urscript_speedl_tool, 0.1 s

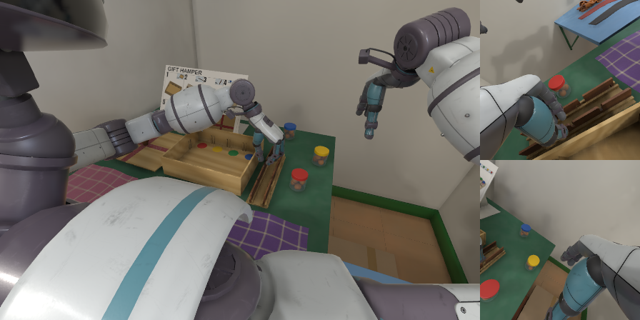R 357 295 582, -1 100 -1, 29 1 96, 119, tips 21 -14 152, 30 130 154, 6 130 155. L 100 502 678, -5 100 1, -94 -5 35, 10, tips 21 -43 153, 30 -73 155, 6 -73 155. Base. Camera 1376, 1 60 80, 100 -1 0

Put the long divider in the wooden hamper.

speedl(in_tool([0.000, 0.000, 0.000, 0.00, 0.00, 0.00]), a=5) # right
rq_move(0) # right
set_thumb([0.000, 0.000, 0.000]) # right
set_index([0.000, 0.000, 0.000]) # right
set_middle([0.000, 0.000, 0.000]) # right
speedl(in_tool([0.001, -0.008, 0.033, 0.00, 0.00, 0.00]), a=5) # left
rq_move(234) # left
set_thumb([0.000, 0.000, 0.000]) # left
set_index([0.000, 0.000, 0.000]) # left
set_middle([0.000, 0.000, 0.000]) # left
set_base([0.000, 0.000, 0.00])
